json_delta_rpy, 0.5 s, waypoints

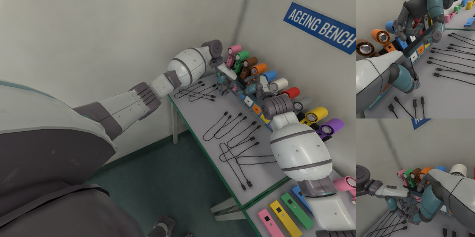R 776 88 190, 24 76 -60, 97 -19 15, 32, tips 24 22 137, 24 94 138, 9 54 93. L 786 164 92, -22 -6 -97, -49 87 5, 0, tips 22 -46 153, 26 -69 155, 9 -56 79. Base. Camera 106 38 743, 48 31 -82, 54 -84 0

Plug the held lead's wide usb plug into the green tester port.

{"right": {"position": {"x": 15.6, "y": 1.8, "z": -70.1}, "rotation": {"roll": -19.8, "pitch": 11.1, "yaw": 6.8}, "thumb": {"thumb_x": 0.0, "thumb_y": -0.2, "thumb_z": 0.0}, "index": {"index_x": 0.0, "index_y": 0.0, "index_z": -0.1}, "middle": {"middle_x": 0.0, "middle_y": 0.0, "middle_z": 0.1}}, "left": {"position": {"x": -13.0, "y": 32.5, "z": 36.1}, "rotation": {"roll": 24.0, "pitch": -13.4, "yaw": -33.9}, "thumb": {"thumb_x": 2.0, "thumb_y": -16.0, "thumb_z": -5.1}, "index": {"index_x": 1.9, "index_y": 16.1, "index_z": -6.3}, "middle": {"middle_x": 0.0, "middle_y": 0.0, "middle_z": -0.1}}}
